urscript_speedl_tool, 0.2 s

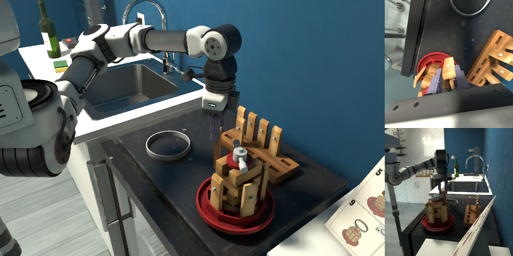R 60 393 594, 0 100 1, 34 -1 94, 29. Base. Camera 568, 0 54 84, 100 0 0

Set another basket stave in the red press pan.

speedl(in_tool([0.046, -0.120, 0.015, 0.01, -0.03, 0.80]), a=5)
rq_move(214)
set_base([0.000, 0.000, 0.00])
